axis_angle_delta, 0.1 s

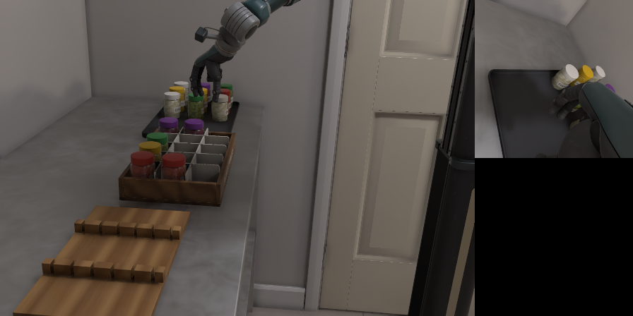R 486 -283 122, 1 0 -100, 70 -71 1, 55, tips 15 12 124, 24 82 125, 6 82 125, -10 41 65, -21 39 58. Base. Camera 316 1021 446, 6 -93 -36, -100 -8 3

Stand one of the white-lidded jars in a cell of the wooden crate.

position: -0.6 -5.3 -0.4; rotation: -0.88 -0.04 -0.48 0.1; gripper: 5.6; thumb: 0.0 -0.1 0.0; index: 0.0 0.0 0.0; middle: 0.0 0.0 0.0; ring: 0.0 -0.1 0.1; little: 0.0 0.0 0.1
base: 0.0 0.0 0.0
